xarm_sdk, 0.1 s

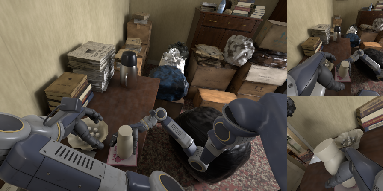R 472 -201 90, 16 90 -40, 99 -17 0, 95, tips 15 -8 124, 21 102 125, 4 101 125, -12 102 122, -28 101 104. L 525 -101 321, -54 -24 -81, -41 91 0, 80, tips 15 1 124, 24 -94 125, 6 -94 125, -10 -40 66, -21 -39 60. Camera 394 149 676, 4 -79 -62, -99 -12 10
right.set_servo_cartesian([472.0, -201.0, 89.6, 179.4, -66.6, 80.6])
right.set_gripper_position(838)
right.move_thumb(14.9, -8.1, 124.2)
right.move_index(21.0, 101.8, 125.0)
right.move_middle(4.2, 101.5, 125.0)
right.move_ring(-12.3, 102.3, 121.7)
right.move_little(-27.6, 101.0, 104.2)
left.set_servo_cartesian([525.2, -100.7, 321.0, -180.0, -36.0, -155.5])
left.set_gripper_position(709)
left.move_thumb(15.3, 0.6, 124.3)
left.move_index(24.0, -94.5, 125.5)
left.move_middle(6.5, -94.4, 125.1)
left.move_ring(-9.8, -39.8, 66.0)
left.move_little(-21.1, -38.7, 59.9)

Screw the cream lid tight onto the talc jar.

right.set_servo_cartesian([472.6, -201.0, 90.9, 179.5, -66.6, 80.6])
right.set_gripper_position(836)
right.move_thumb(15.0, -8.2, 124.7)
right.move_middle(4.2, 100.7, 125.8)
right.move_ring(-12.3, 102.1, 121.7)
right.move_little(-27.6, 100.8, 104.2)
left.set_servo_cartesian([525.1, -100.6, 321.0, -180.0, -36.0, -155.5])
left.set_gripper_position(707)
left.move_thumb(15.2, 0.5, 124.3)
left.move_index(23.2, -94.9, 125.4)
left.move_middle(6.6, -94.3, 125.1)
left.move_ring(-9.8, -39.8, 65.8)
left.move_little(-21.3, -39.1, 59.6)
